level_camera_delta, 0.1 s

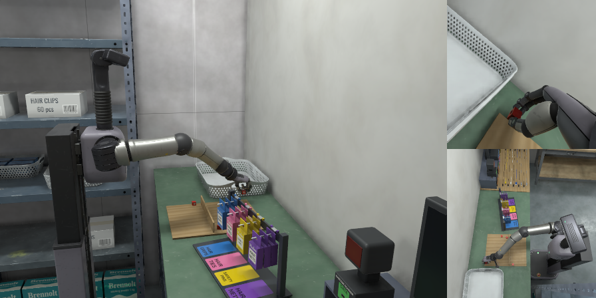R 105 656 1687, 13 96 24, 97 -18 19, 13, tips 13 26 104, 20 51 106, 5 51 105, -9 34 50. Base. Camera 721, 0 26 97, 100 -1 0

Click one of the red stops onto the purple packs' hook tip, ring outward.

R480458453500514500487t502521492i498488496m500491495r500500499 B500500500
